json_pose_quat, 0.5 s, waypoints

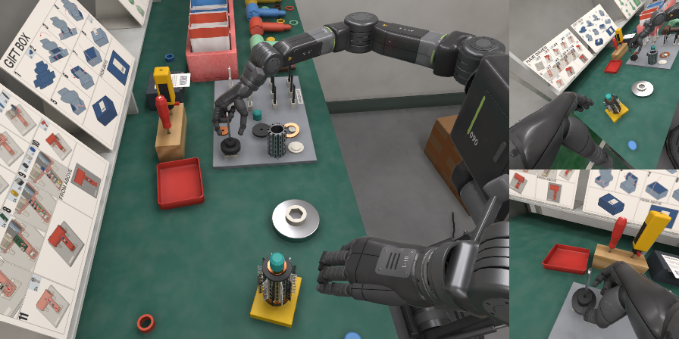R 642 -245 88, 4 44 -90, 100 -9 0, 27, tips 15 17 124, 15 76 126, 6 43 74, -10 40 67, -21 39 60. L 436 351 334, -9 -15 -98, -86 50 0, 96, tips 15 12 123, 21 -106 124, 4 -106 125, -13 -107 122, -28 -104 102. Base. Camera 594 593 840, -1 -67 -74, -100 6 -3
{"right": {"position": [0.642, -0.245, 0.088], "rotation": [0.154, -0.719, -0.656, -0.167], "gripper": 0.027, "thumb": [0.015, 0.017, 0.124], "index": [0.015, 0.076, 0.126], "middle": [0.006, 0.043, 0.074], "ring": [-0.010, 0.040, 0.067], "little": [-0.021, 0.039, 0.060]}, "left": {"position": [0.436, 0.351, 0.334], "rotation": [0.078, 0.497, -0.863, 0.043], "gripper": 0.096, "thumb": [0.015, 0.012, 0.123], "index": [0.021, -0.106, 0.124], "middle": [0.004, -0.106, 0.125], "ring": [-0.013, -0.107, 0.122], "little": [-0.028, -0.104, 0.102]}, "base": [0.000, 0.000, 0.000]}

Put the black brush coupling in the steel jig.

{"right": {"position": [0.644, -0.234, 0.066], "rotation": [0.150, -0.720, -0.657, -0.166], "gripper": 0.020, "thumb": [0.015, 0.022, 0.125], "index": [0.015, 0.070, 0.126], "middle": [0.006, 0.043, 0.075], "ring": [-0.010, 0.040, 0.066]}}
